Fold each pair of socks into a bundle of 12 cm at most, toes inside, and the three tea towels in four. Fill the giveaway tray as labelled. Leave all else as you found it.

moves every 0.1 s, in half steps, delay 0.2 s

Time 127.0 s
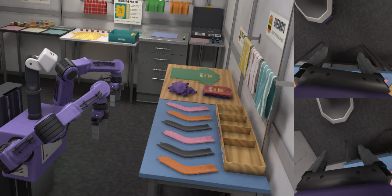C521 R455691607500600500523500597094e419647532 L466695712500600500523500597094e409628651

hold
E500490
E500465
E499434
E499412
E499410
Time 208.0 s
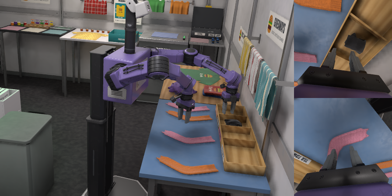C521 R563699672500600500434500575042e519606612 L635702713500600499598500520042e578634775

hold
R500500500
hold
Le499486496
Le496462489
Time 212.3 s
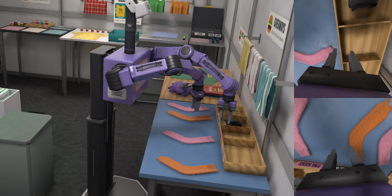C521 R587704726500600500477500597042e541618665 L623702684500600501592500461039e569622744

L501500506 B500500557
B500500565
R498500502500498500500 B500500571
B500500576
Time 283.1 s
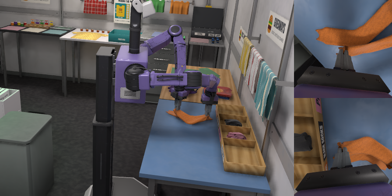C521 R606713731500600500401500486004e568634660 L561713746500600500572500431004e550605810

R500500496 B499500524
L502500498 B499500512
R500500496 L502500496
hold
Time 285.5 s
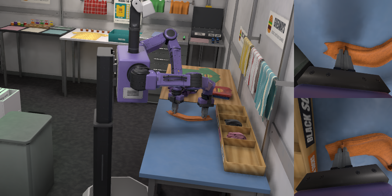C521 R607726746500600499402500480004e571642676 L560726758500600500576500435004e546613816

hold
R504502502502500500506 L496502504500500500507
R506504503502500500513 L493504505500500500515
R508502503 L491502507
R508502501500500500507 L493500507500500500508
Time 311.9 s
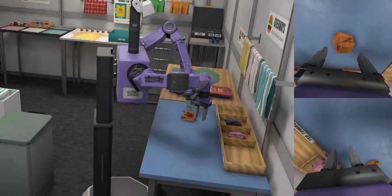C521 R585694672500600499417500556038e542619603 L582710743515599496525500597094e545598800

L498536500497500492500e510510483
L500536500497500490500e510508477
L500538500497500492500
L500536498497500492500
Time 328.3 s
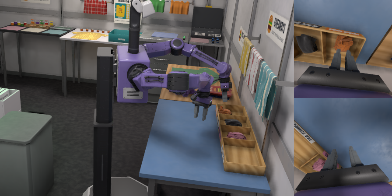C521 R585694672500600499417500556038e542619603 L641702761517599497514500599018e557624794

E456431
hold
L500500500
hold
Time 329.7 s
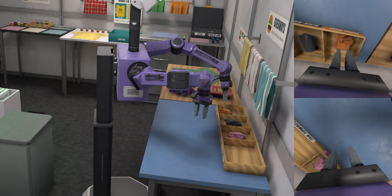C521 R585691672500600499417500556038e542617603 L641698761517599497514500599018e557622794

R500440500e498446500 L500440500e498444500
R500446500e498450500 L500448502e500448500
R500450500e500452500 L502452502e500452500
R500450500e500450500 L500450500e500450502
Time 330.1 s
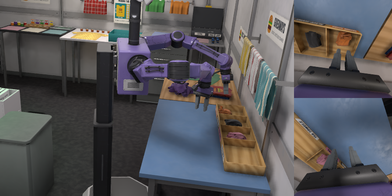C521 R585678672500600499417500556038e541604603 L641686761517599497514500599018e557610794

R500456500e502450500 L500454500e500452502
R500470500e502460500 L498468500e502462500
L500486500
hold
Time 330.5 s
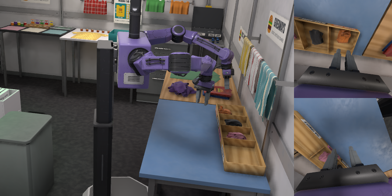C521 R585671672500600499417500556038e542596603 L641678761517599497514500599018e557601794

hold
R500498500
hold
hold
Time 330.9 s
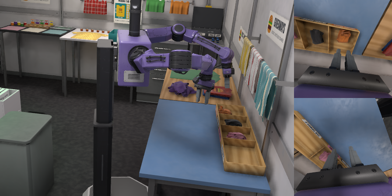C521 R585670672500600499417500556038e542595603 L641678761517599497514500599018e557601794

R505486505500498498506 L490486502502506500526
R514474512499494496500 L482470501502512500500
R526454522499488492500 L470448503504520497500
R531440528498482490500 L460434502506526497500
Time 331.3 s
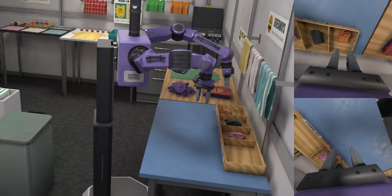C521 R586668673501600499416501555044e542594604 L640676761517599498517499599044e557599795

R535430533498480490500 L456424503508530499500
R535430533498480490500 L456422503508532499500
R537430533498480490500e516472528 L458422502508532499500e471454535
R539430530498480490500e514476526 L462424502508532499500
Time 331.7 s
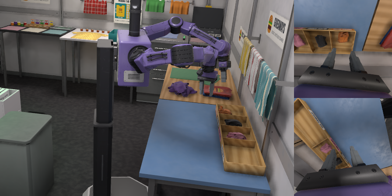C521 R591659677506600499412506546044e544590607 L634665761518598499531496595044e553590800

R537430533498480490500e514476528 L464424501508532501500
R537430533498480490500e513472530 L467422499508532501500
R537430533498480490500e513472532 L469422499506532499500
R537430531498482490500e513474532 L473422498508532499500
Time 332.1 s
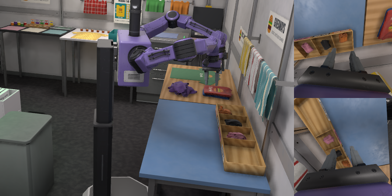C521 R599645684513599499407512533044e547584614 L626650762519598500551490585044e546581807

R537428533498482488500e513476532 L477422497508532499500
R537430533498480488500 L483422496510532498500
R537430533498480488500 L485424496510530497500
R537430533498480490500 L487424496511530494500
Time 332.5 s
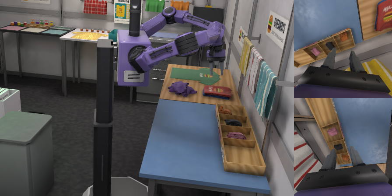C521 R605633689518598500404518524044e549580618 L622638761520598500565486575044e543577809

R537430533498480490500 L488424498511528492500
R537430533498480490500 L490422498513528492500
R537430533498480488500e514486538 L490424498513528494500e485482496
R538428535498480488500e514488540 L491422495513530494500
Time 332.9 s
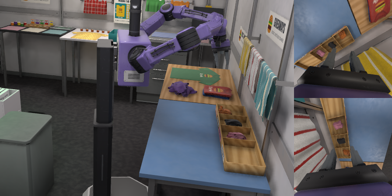C521 R612619696524597501403524509044e551575626 L620622761525597503578478558044e538570809

R537430533498482488500e515488542 L493422495511530492500
R537430533498482490500e511486545 L495422497511528492500
R535430533498480490500e511486547 L495424497511528492500
R535430533498480488500e511488547 L495424497513528492500
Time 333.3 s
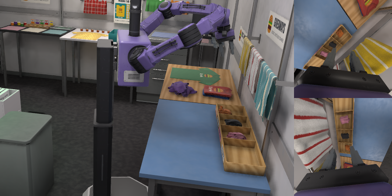C521 R619607702530595504405530498044e553572634 L618608760530595505586471541044e536568808

R533436531498482488500 L495430495511526492500
R530444526498484490500 L497438496511524494500
R523456521499488492500 L499452496507518495500
R519468515499492494500 L500466498506512497500
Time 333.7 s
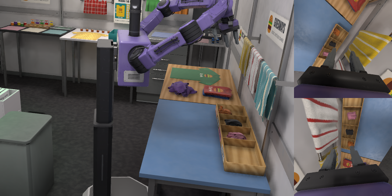C521 R625595707535593506408536486044e555570642 L618595759535593507590464524044e534565806

R509482509 L500480498504506497500
R505492503500498498500
hold
L500500500
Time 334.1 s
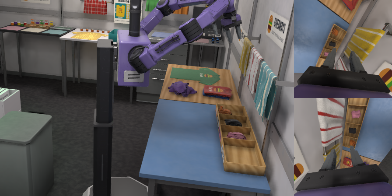C521 R627591709537593507409538483044e555570646 L618591759537593507591462518044e534564805

hold
B501500499
B506500491
B517500475
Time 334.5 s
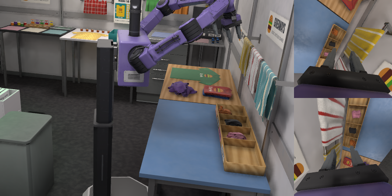C521 R627591709537592507409538483044e555570646 L618591759537593507591462518044e534563805

R503502495 L505502495 B529499457
L513506492500502502500 B538498442
R516508488 B543497435
B545497434
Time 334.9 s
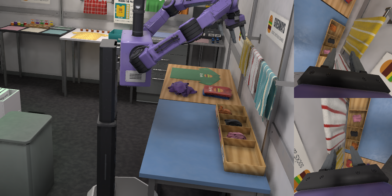C521 R633590698539592503408539490044e557569641 L628590748538592504592462510044e546563801

L499498496 B543498438
B536498447
B527499460
B515499477
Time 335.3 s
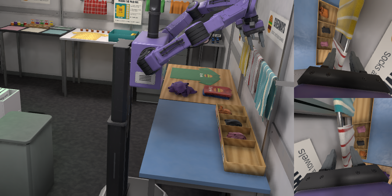C521 R647591664538593496408538510044e559570625 L653591714537593496592463490044e585564783

R493496508 L492496506
R494496510 L492496511
hold
hold
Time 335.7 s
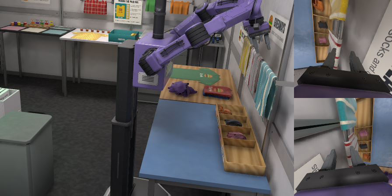C521 R648591657537593495408538514044e559570621 L656591707537593495592463486044e591564778

hold
hold
hold
hold
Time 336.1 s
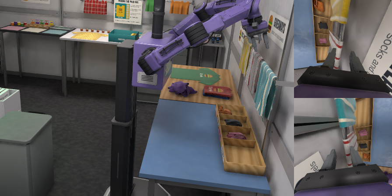C521 R648591659538592494409538513044e559569622 L655591709537593494592462486044e591564779

hold
hold
hold
hold
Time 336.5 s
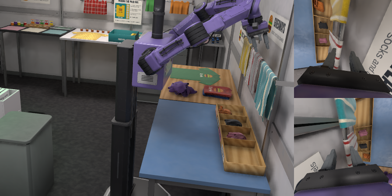C521 R647591659538592494409538513044e559569622 L655591709537593494592462486044e591564779

R502502499502500504492 L501502497502500504492
R500504504501500506500 L499504498501500506500
R502508508501500511500 L499506498501500511500
R503510510501498515500 L500510500501500515500
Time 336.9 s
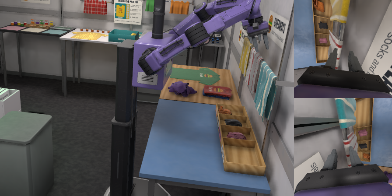C521 R648591658537593495408537514036e559569622 L655591708536593495592463486036e591564779

R505514509502498517500 L501514497502500517500
R504516507503500519500 L503516496503498519500
R503518505503500519500 L501516497504498516500
R503518505502500517500 L501516497504498516500
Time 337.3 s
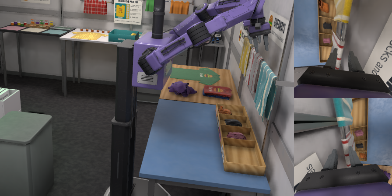C521 R648593660527596496405527513036e563570628 L655593708526596496595473486036e592565774

R502518504503500514500 L500520500503500514500
R502520504502500512500 L502520499502500512500
R503522501 L503522501
R504524500 L504524498500500504500
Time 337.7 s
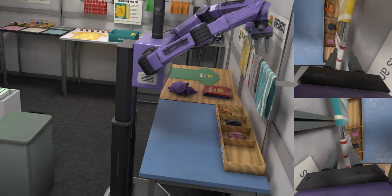C521 R649597661517598498402517514036e566572633 L655597708517598498598483486036e594567770

R504526498 L504526498
R502526499 L502526499
R502524499 L503524501
R502520499 L503520501
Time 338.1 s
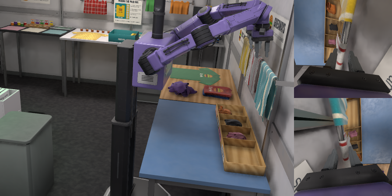C521 R650601661516599498402516514036e567574632 L656601707515599498598485486036e595568771

R503516501 L503516501
R502512499 L500512500
L500506500
hold
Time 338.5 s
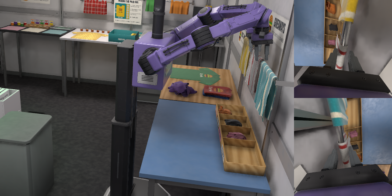C521 R650605661516599498402516514036e567574630 L657604707515599498598485486036e596569772

R498500501
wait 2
L497500499
R497500499500500500497 L496502500500500500497
hold
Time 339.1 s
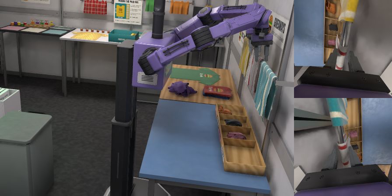C521 R650605661516599498402516514036e567575630 L657605707515599498598485486036e596569772

R496500500500500500497 L498502501500500500497
R498500501
R500500500500500500497 L500500500500500500497
hold
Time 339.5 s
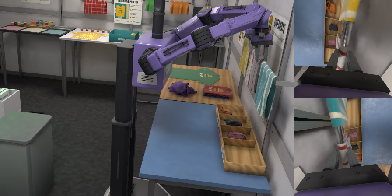C521 R649605661516599498402516514030e567574629 L656605707515599498598484486030e596569772

R500500500500500500497 L500500500500500500497
hold
R498500501500500500497 L500500500500500500497
hold
